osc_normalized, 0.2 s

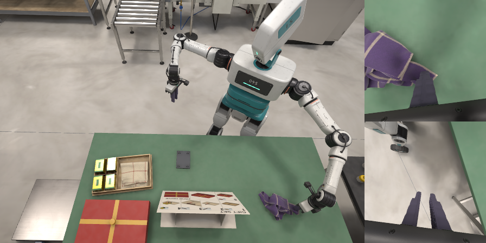R 320 -421 972, 0 0 -100, 100 0 0, 22. L 498 546 814, 2 -1 -100, -82 57 -2, 0. Base. Camera 1017 60 2017, -46 -27 -84, -54 84 2

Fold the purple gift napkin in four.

[0.000, 0.000, 0.000, 0.000, 0.000, 0.000, 0.66, -0.005, 0.003, 0.000, -0.059, -0.100, 0.024, 0.99, 0.000, 0.000, 0.000]
